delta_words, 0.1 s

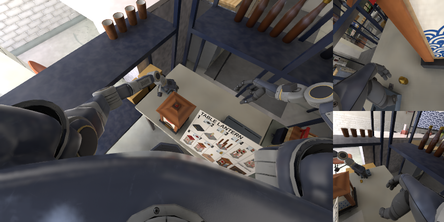R 361 472 282, -48 88 -3, -6 0 100, 58, tips 15 10 125, 24 83 125, 7 83 125, -10 40 66, -21 39 60. L 32 746 482, -2 98 17, -100 0 -9, 50, tips 15 -14 125, 24 -79 126, 6 -79 125, -10 -41 66, -21 -39 60. Base. Head 8 67. Camera 805, 0 92 39, 100 0 0

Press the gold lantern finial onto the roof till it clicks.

R right 9 down 1 away 1 cw 1 tipleft 1t500500500i500501500m500500500r500500499l500500500 L right 0 tipaway 0 open 1t500500500i500500500m500500500r500500499l499500499 B500500500
